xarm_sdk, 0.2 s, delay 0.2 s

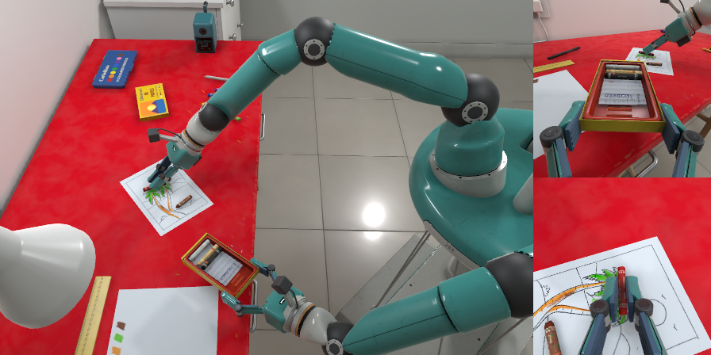R 563 -671 23, 69 -26 -68, -35 -94 0, 9. L 597 -309 58, 16 -97 -18, -99 -16 0, 78. Camera 830 12 843, -44 -47 -76, -73 69 0
right.set_servo_cartesian([562.5, -671.2, 22.7, 180.0, -47.1, -20.6])
right.set_gripper_position(81)
left.set_servo_cartesian([597.1, -308.9, 58.0, -179.9, -79.9, -80.6])
left.set_gripper_position(690)

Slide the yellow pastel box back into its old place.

right.set_servo_cartesian([566.0, -654.2, 47.8, 181.7, -45.8, -25.5])
right.set_gripper_position(231)
left.set_servo_cartesian([597.3, -308.8, 58.1, -180.0, -79.9, -80.5])
left.set_gripper_position(638)
